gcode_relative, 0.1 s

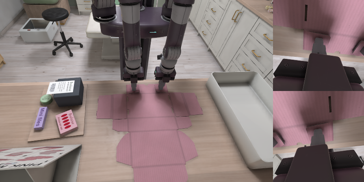R 383 -46 843, 1 5 -100, -1 -100 -5, 0. L 383 100 842, 0 -5 -100, -1 -100 5, 0. Base. Camera 927 -103 1446, -65 9 -76, 8 100 5

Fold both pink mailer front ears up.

T1 G91 G1 X-0.4 Y-1.1 Z4.2
T2 G91 G1 X0.0 Y1.4 Z3.8
